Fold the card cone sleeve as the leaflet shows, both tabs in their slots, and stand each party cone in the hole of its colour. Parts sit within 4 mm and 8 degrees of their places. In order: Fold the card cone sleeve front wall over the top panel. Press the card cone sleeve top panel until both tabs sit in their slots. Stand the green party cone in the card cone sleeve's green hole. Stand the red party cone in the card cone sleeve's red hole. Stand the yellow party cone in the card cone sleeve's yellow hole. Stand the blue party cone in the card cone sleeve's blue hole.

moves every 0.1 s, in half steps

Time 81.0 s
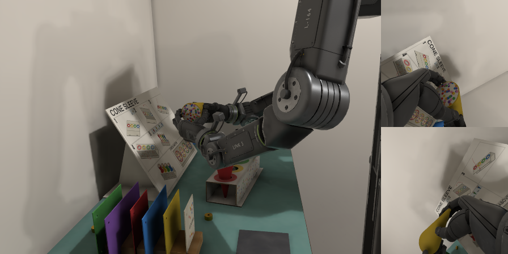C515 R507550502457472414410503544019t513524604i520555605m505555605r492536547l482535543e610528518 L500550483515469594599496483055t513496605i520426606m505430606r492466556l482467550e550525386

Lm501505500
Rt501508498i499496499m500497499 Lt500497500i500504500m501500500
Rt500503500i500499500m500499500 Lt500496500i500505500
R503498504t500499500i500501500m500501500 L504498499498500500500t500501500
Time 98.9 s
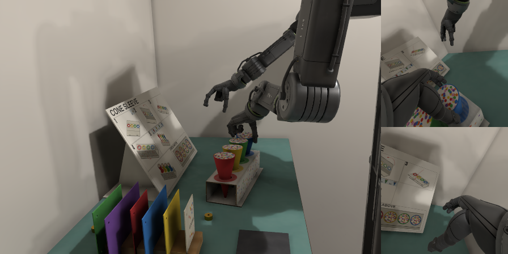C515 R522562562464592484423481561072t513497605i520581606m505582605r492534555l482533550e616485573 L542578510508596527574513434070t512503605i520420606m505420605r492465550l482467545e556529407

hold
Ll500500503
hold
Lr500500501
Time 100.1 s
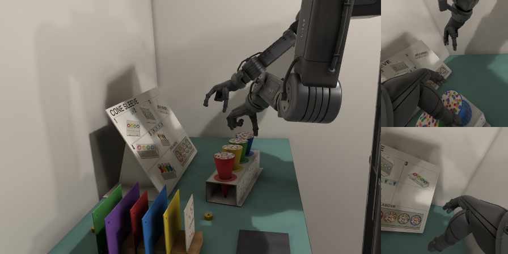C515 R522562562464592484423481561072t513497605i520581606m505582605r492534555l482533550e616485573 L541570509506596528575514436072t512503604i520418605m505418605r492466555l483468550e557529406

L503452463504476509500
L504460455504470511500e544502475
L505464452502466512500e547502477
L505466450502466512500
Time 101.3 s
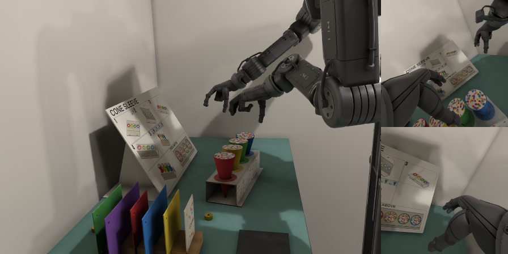C515 R522562562464592484423481561072t513497605i520581606m505582605r492534555l482533550e616485573 L541556494483594529590527467072t512503604i520418605m505418605r492466555l483468550e572529397

hold
hold
hold
hold
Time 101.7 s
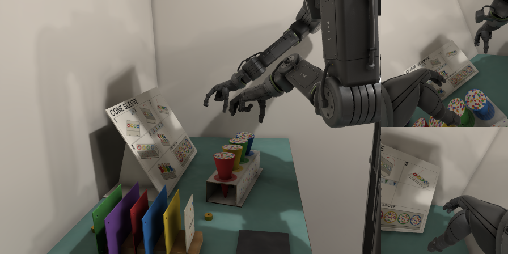C515 R522562562464592484423481561072t513497605i520581606m505582605r492534555l482533550e616485573 L541556494483594529590527467072t512503604i520418605m505418605r492466555l483468550e572529397

hold
hold
hold
hold
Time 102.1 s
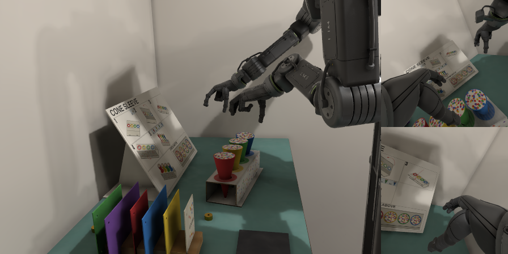C515 R522562562464592484423481561072t513497605i520581606m505582605r492534555l482533550e616485573 L541556494483594529590527467072t512503604i520418605m505418605r492466555l483468550e572529397

done
